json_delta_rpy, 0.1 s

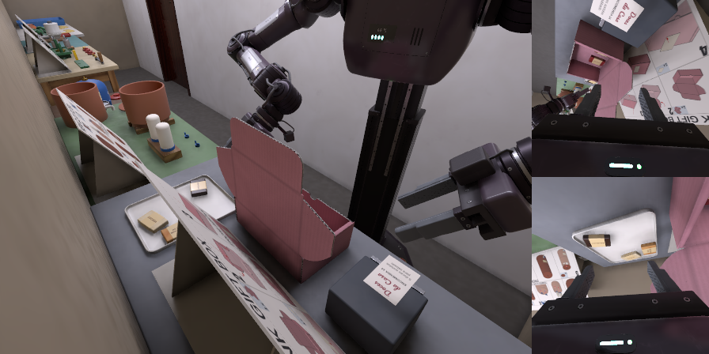R 456 -265 121, 61 -40 -68, 54 84 0, 85. L 561 169 237, 14 -68 -72, 98 21 -1, 60. Base. Camera 900 181 510, -65 -49 -59, -59 81 -2

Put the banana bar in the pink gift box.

{"right": {"position": {"x": 2.6, "y": -20.7, "z": -5.8}, "rotation": {"roll": -0.1, "pitch": -0.2, "yaw": -1.5}}}
